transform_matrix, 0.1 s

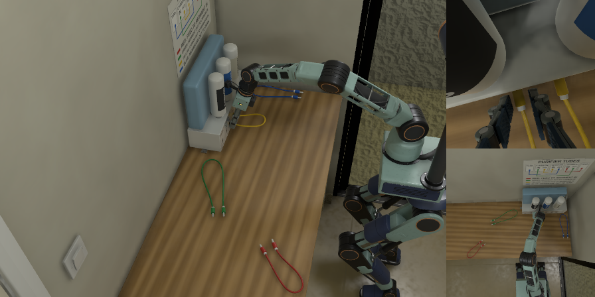R 713 -59 55, 30 -1 -95, -2 -100 1, 26. Base. Camera 265 1442 1472, 23 -67 -71, -96 -26 -6
matrix: 0.954 -0.018 0.300 0.713 -0.015 -1.000 -0.013 -0.059 0.301 0.007 -0.954 0.055; gripper: 0.026
base: 0.000 0.000 0.000

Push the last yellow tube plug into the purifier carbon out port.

matrix: 0.953 -0.036 0.300 0.702 -0.032 -0.999 -0.018 -0.060 0.301 0.007 -0.954 0.075; gripper: 0.030
